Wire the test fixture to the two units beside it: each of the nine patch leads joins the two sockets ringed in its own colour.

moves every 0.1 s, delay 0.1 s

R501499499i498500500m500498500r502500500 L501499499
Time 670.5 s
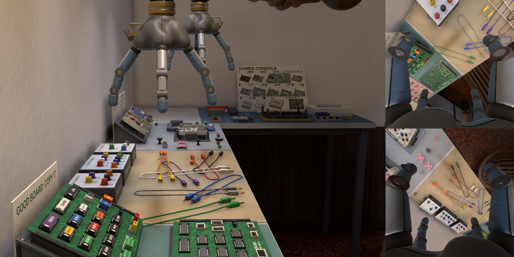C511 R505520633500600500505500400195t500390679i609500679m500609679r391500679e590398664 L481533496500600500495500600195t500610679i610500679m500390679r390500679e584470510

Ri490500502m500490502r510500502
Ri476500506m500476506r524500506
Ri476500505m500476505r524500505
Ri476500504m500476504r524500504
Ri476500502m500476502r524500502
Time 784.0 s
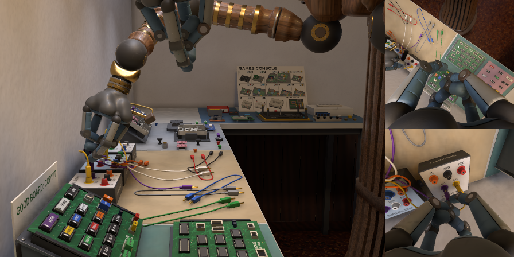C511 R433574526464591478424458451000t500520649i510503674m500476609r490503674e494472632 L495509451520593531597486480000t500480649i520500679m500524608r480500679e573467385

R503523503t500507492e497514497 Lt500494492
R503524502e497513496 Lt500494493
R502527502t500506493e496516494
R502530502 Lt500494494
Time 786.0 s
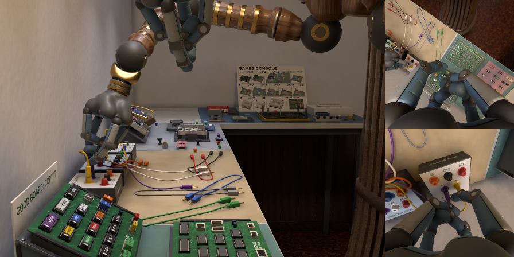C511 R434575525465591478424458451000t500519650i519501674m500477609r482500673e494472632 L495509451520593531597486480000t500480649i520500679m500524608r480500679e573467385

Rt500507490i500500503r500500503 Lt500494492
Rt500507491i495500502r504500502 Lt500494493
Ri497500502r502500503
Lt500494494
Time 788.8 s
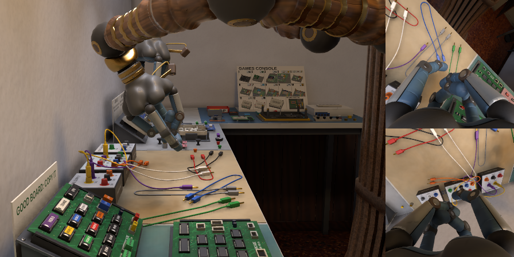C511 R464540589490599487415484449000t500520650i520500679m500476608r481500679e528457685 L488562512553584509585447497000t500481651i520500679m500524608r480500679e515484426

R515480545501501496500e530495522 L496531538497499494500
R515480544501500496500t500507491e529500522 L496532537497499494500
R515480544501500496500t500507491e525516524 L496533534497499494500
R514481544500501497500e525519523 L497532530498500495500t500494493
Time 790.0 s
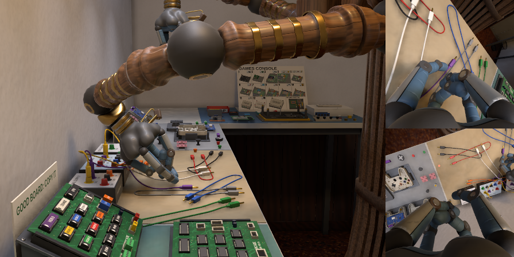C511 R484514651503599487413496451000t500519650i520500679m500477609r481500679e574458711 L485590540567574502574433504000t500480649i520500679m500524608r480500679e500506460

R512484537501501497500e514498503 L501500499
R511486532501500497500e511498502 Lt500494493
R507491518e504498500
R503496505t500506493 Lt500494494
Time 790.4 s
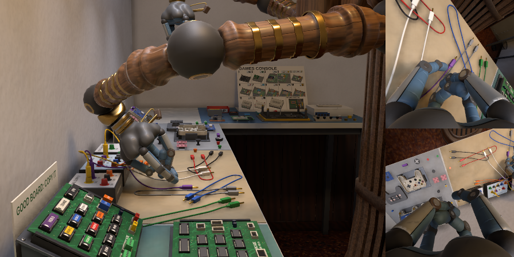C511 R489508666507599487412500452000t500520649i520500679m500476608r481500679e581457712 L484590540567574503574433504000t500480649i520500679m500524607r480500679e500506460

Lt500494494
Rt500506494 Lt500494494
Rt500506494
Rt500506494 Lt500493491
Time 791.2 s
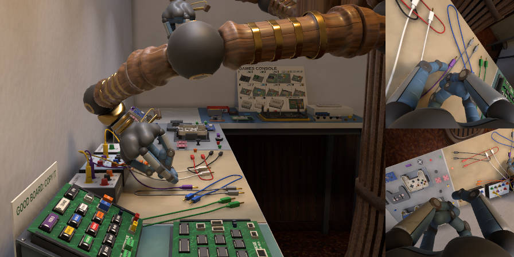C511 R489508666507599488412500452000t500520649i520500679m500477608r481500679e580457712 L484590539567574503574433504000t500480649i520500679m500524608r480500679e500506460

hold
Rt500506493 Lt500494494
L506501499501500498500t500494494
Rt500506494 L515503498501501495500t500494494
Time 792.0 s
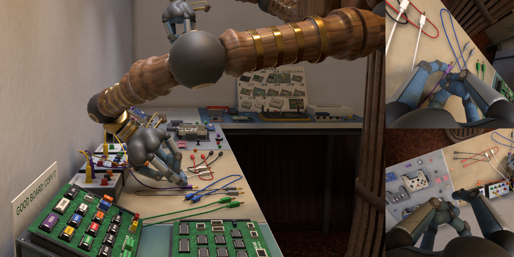C511 R489508666507599488412500452000t500519650i520500679m500477608r481500679e580457712 L492593539573568501568426501000t500480649i520500679m500524608r480500679e501512459

L502506499
L501504499t500494493
L501502499t500494494
Rt500506493
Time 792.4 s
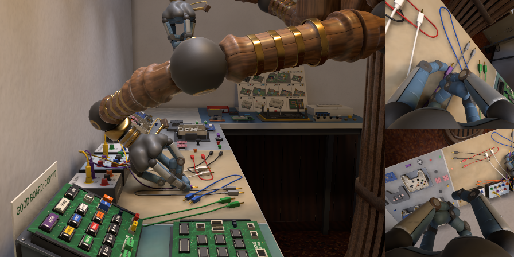C511 R489508666507599488412500452000t500520649i520500679m500476608r481500679e580457712 L493596539574567502567426501000t500480649i520500679m500524607r480500679e501513460

Lt500494495
Rt500506494 Lt500494494i499499501r500498500
Rt500506494 Lr500498499
Rt500506494 Lt500493491i498499501r500497499
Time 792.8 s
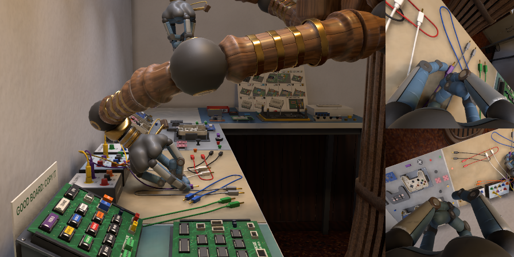C511 R489508666507599488412500452000t500520650i520500679m500476608r481500679e580457712 L493596539574567502567426501000t500481651i520500679m500524608r480501679e501513460

Lt500493490
Rt500507491 Li482499491r518499491
Lt500494492i480499488r519500489
hold
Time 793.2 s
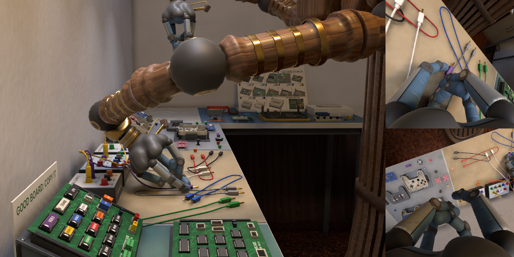C511 R489508666507599487412500452000t500520650i520500679m500477608r481500679e580457712 L493596539574567502567426501000t500480648i516500679m500524608r483499677e501513460

Lt500494494r513500492
Rt500506493 Lt500494495
hold
Rt500506494
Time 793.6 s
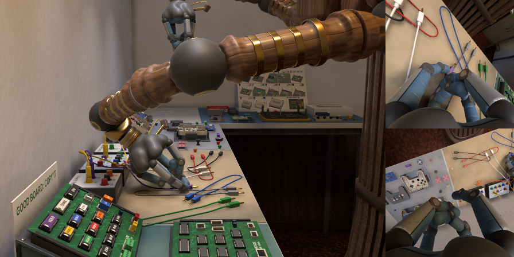C511 R489508666507599488412500452000t500520649i520500679m500476608r481500679e580457712 L493596539574567502567426501000t500480650i513500677m500524607r487499675e501513460

Rt500506494
Rt500506494 Lt500494491
hold
Rt500507491
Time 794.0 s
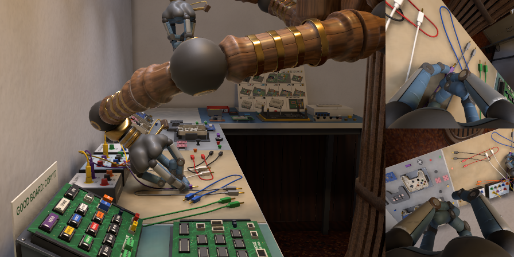C511 R489508666507599488412500452000t500519650i520500679m500477608r481500679e580457712 L493596539574567502567426501000t500480649i513500677m500524608r487498675e501513460

hold
hold
L500491501
Rt500506493 L499480503500501501500e497487504
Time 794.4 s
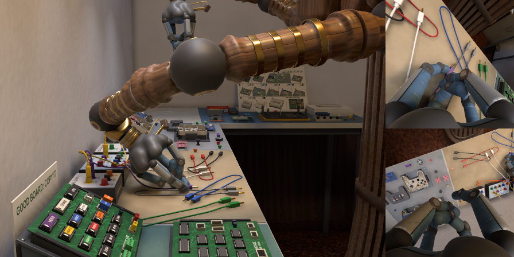C511 R489508666507599488412500452000t500520649i520500679m500476608r481500679e580457712 L493595539574567502567426501000t500480648i513500677m500525607r487498675e501513460

L496469505500503505500e495476505
Rt500506494 L492462507500505509500e495470505
Rt500506494 L489461508501508512500e495466507
Rt500506494 L488465509501509514500e496465508
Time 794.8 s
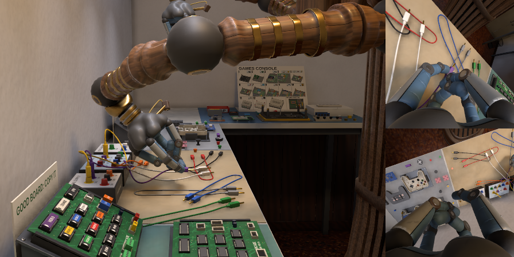C511 R489508666507599487412500452000t500519651i520500679m500476608r481500679e580457712 L489580542565576496576435495000t500480648i513500677m500524608r487498675e499499461

L488470508501509515500
Rt500507491 L487474507502509516500
L487477506503509516500
L487479505503509515500
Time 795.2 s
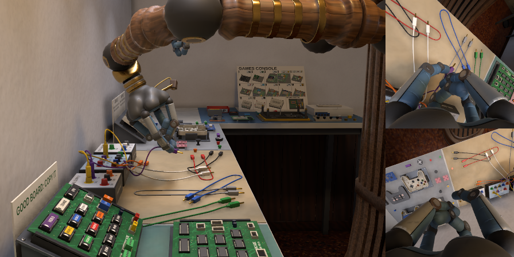C511 R489508666507599487412500452000t500520649i520500679m500477608r481500679e580457712 L482569546544589491587455482000t500480648i513500677m500524608r487498675e499486461

L486482505504509515500e502477500
Rt500506493 L485484505505509515500
L484485505505509515500
Rt500506494 L484486504505509515500
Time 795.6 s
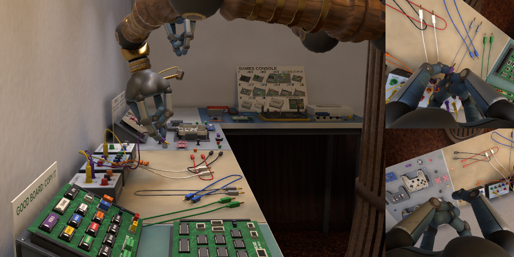C511 R489508666507599487412500452000t500520649i520500679m500476608r481500679e580457712 L474562548522597493592477467000t500480649i513500677m500525607r487498675e501477459

Rt500506494 L483487503506509515500
Rt500506494 L482489502507509515500
L483490502508510514500e506493486
Rt500507491 L482491502508509514500
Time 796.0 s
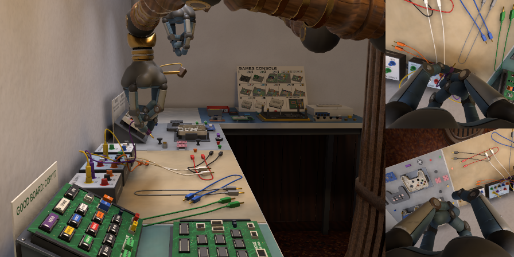C511 R489508666507599487412500452000t500520650i520500679m500477608r481500679e580457712 L465557550499600501588501452000t500480648i513500676m500524608r487498675e504472453

L481492502508509514500
L481492502508509514500
L481493502509509513500
Rt500506493 L481494503510509513500e507510479
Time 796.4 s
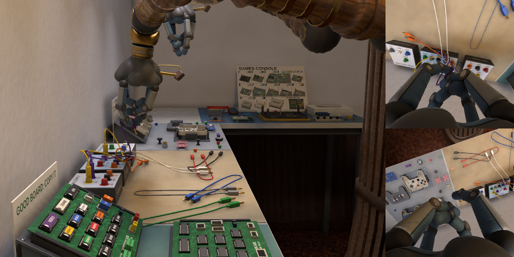C511 R489508666507599487412500452000t500520649i520500679m500476608r481500679e580457712 L456554552482598513579522443000t500480648i513500677m500524607r487498675e506472447

L481495503511509512500e507514479
Rt500506494 L482496504511510512500e507516480
Rt500506494 L481497506511510512500
L482498508512509512500
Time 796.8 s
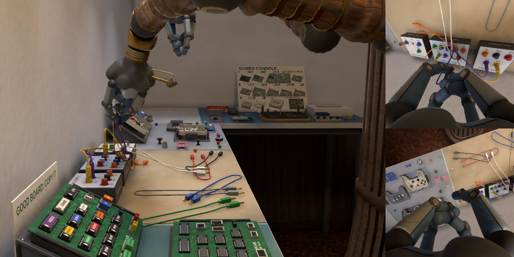C511 R489508666507599487412500452000t500519651i520500679m500476608r481500679e580457712 L445552556467588533562547437000t500480648i513500676m500524608r487498675e509479436

L483500511512509511500
Rt500507491 L483504513512510510500
L484511517513510510500
L486520519513509509500e501543499
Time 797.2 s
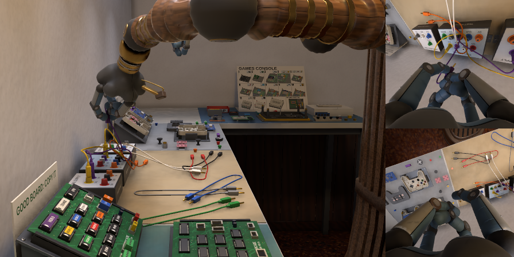C511 R489508666507599487412500452000t500520649i520500679m500477608r481500679e580457712 L437554563461575554544566440000t500480648i513500676m500524608r487498675e511494432

L490532516510507507500e501543503
Rt500506493 L494538511507505505500e501540505
L498535505
Rt500506494 L500526501
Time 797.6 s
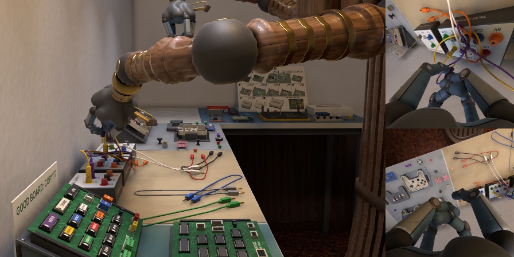C511 R489508666507599487412500452000t500520649i520500679m500476608r481500679e580457712 L433568569461566564534575444000t500480649i513500676m500525607r487498675e512509433

Rt500506494 L502514499501500500500
Rt500506494 L502505499
L501501499500500500500
Rt500507491
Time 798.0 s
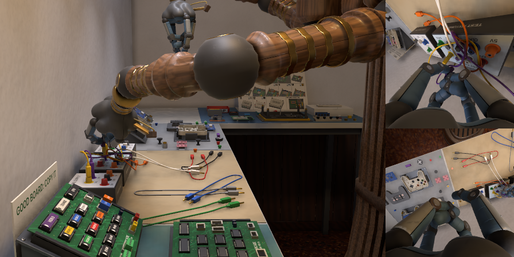C511 R489508666507599488412500452000t500520650i520500679m500477608r481500679e580457712 L433572569461565565534576444000t500480648i513500676m500524608r487498675e512512433

L501499499
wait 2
Rt500506493
L501500499500501500500
Rt500506494 L501501499500502498500
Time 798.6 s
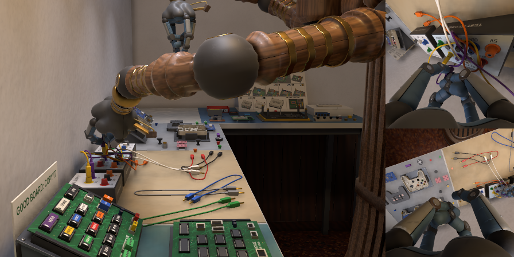C511 R489508666507599488412500452000t500520649i520500679m500476608r481500679e580457712 L433572569461566565534576444000t500480649i513500676m500525607r487498675e512512433

Rt500506494 L501501499500503497500
L501500499500504497500e497495504
L501501499501504497500
Rt500507491 L500501498501503497500
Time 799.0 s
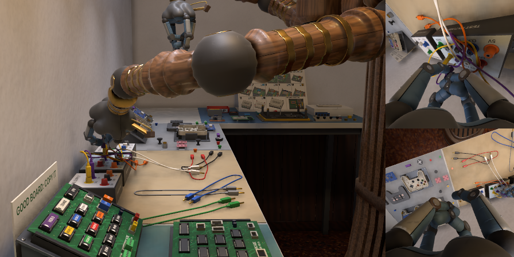C511 R489508666507599488412500452000t500520650i520500679m500477608r481500679e580457712 L433573569467567567535574442000t500480648i513500676m500524608r487498675e511511434

L501502499500503498500
L501503499
L502504500
Rt500506493 L501504500
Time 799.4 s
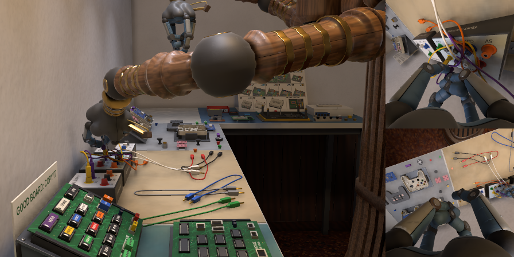C511 R489508666507599488412500452000t500520649i520500679m500476608r481500679e580457712 L433575569471568568535573441000t500480648i513500676m500524607r487498675e511512435

L501503500e498502504
Rt500506494 L501502499e499500502
Rt500506494 L501502499
Rt500506494
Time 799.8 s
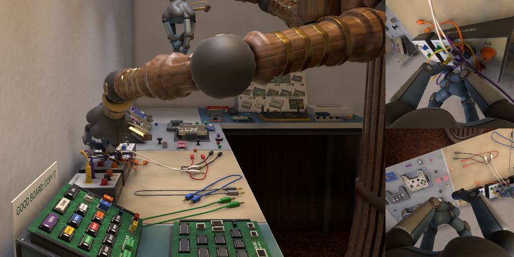C511 R489508666507599488412500452000t500520650i520500679m500476608r481500679e580457712 L433576569471568568534573442000t500480648i513499676m500524608r487498675e511512435

hold
Rt500507491 L501501499
hold
L501503499
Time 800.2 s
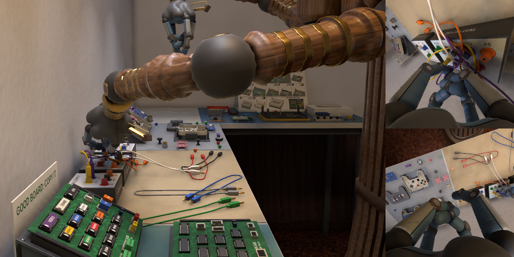C511 R489508666507599488412500452000t500520649i520500679m500477608r481500679e580457712 L433576569471568568534573442000t500480648i513499676m500524608r487497675e511512435

Rt500506492 L501506500
Rt500506493 L501508500
L501510499
Rt500506494 L501510499
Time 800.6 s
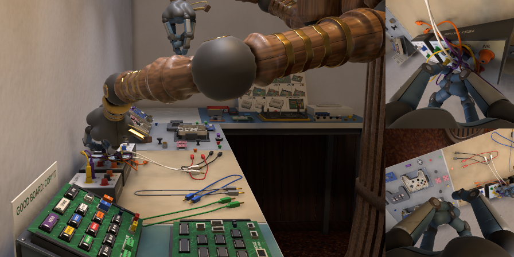C511 R489508666507599488412500452000t500520649i520500679m500476608r481500679e580457712 L433578569471567568534574442000t500480649i513497676m500525607r487496675e511514435

Rt500506495 L501512500
Rt500506494 L501512501
L501509500
Rt500507491 L501509500t500494492
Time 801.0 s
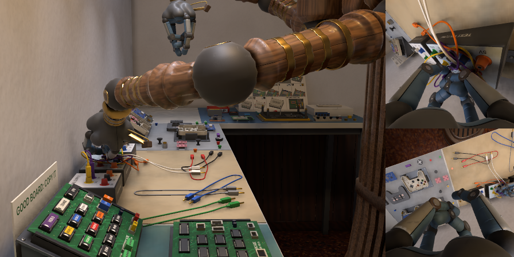C511 R489508666507599488412500452000t500519651i520500679m500476608r481500679e580457712 L433580569471567568534574442000t500480648i513496676m500524608r487495675e512516435

Rt500506491 Lt500494493
Rt500506491 L501505500i486505492
L501502500t500494494e498498503
Rt500506493 L501500500t500494495e498496502
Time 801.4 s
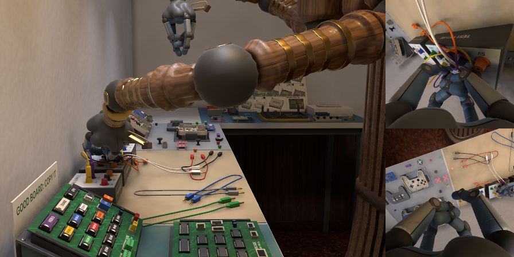C511 R489508666507599488412500452000t500520648i520500679m500476608r481500679e580457712 L433581569471567568534574442000t500480648i513495676m500524607r487494674e512516435

Rt500506494
Rt500506495
hold
Rt500506494
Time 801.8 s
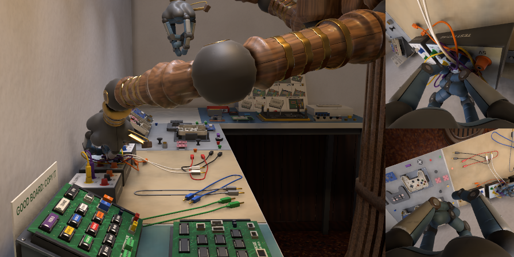C511 R489508666507599488412500452000t500520650i520500679m500476608r481500679e580457712 L433581569471567568534574442000t500480650i513497676m500524608r487496675e511515435

Lt500494491i510500500r490500500
Rt500506491
Lt500494492
Rt500506491 Li510501501r491501501
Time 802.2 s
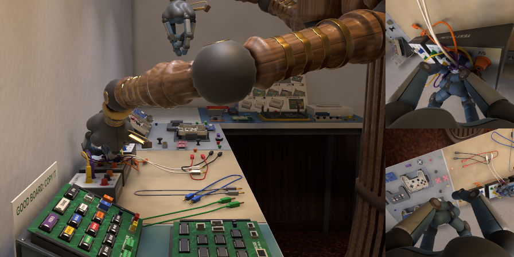C511 R489508666507599488412500452000t500520649i520500679m500476608r481500679e580457712 L433581569471568568535573442000t500480647i519497675m500524607r480496674e511515436

Lt500494494i503502502r498502502
Rt500506493 Lt500494495i499502503r501503503
Rt500506494 Li497502502r504502502
Rt500506495 Lt500491488r503501501
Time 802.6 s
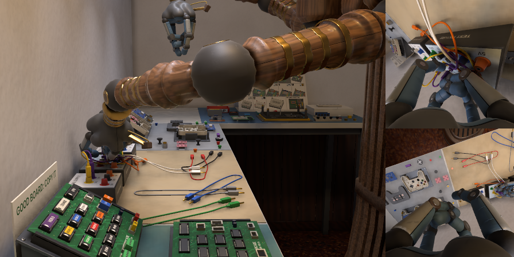C511 R489508666507599488412500452000t500520648i520500679m500476608r481500679e580457712 L433581569471568568535573442000t500480650i523498677m500525607r477498677e511515435

Rt500506495 Lt500487480
Lt500485477
Lt500491487i500501501r501501501
Rt500506491 Lt500494492i499502501
